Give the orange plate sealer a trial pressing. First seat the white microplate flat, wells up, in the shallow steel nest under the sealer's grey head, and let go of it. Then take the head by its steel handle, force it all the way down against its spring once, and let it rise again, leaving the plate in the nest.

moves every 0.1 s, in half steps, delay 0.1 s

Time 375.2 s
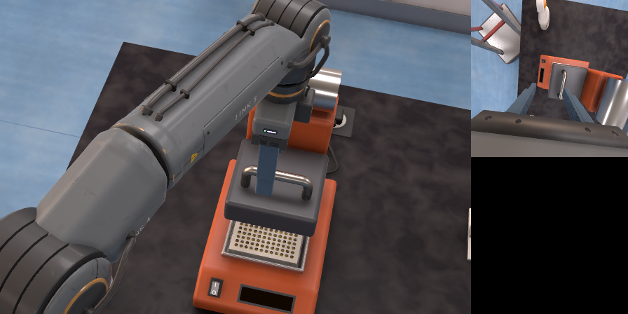C552 R526728422500600500521500598070e466657335

hold
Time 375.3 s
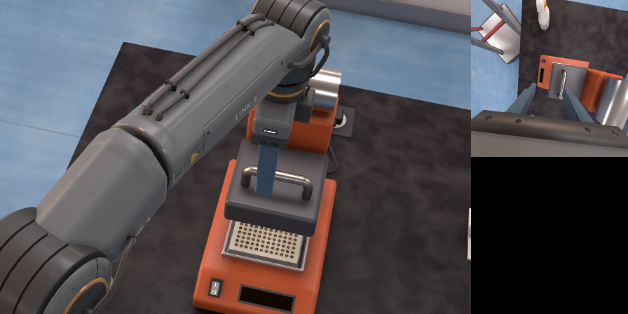C552 R526728422500600500521500598070e466657335

done
